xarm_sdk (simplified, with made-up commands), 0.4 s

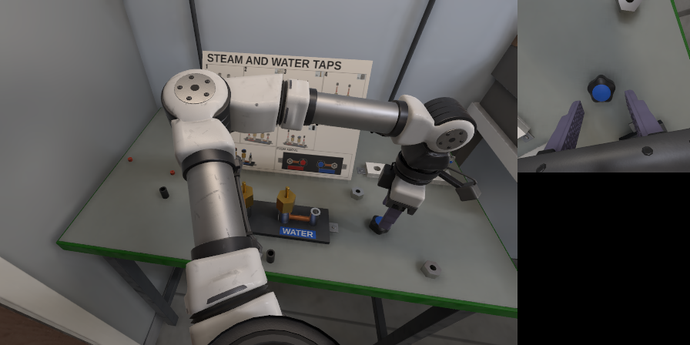R 604 -213 66, 0 0 -100, -95 30 0, 54. Base. Head 8 46. Camera 250 12 514, 69 10 -72, 15 -99 0
arm.set_servo_cartesian([603.9, -213.3, 65.9, 179.8, 0.2, -107.7])
arm.set_gripper_position(420)
base.move(0.0, 0.0, 0.0)
head.move(8.5, 45.9)

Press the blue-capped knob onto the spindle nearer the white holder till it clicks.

arm.set_servo_cartesian([605.0, -213.5, 56.3, 180.0, 0.0, -107.7])
base.move(0.0, 0.1, 0.0)
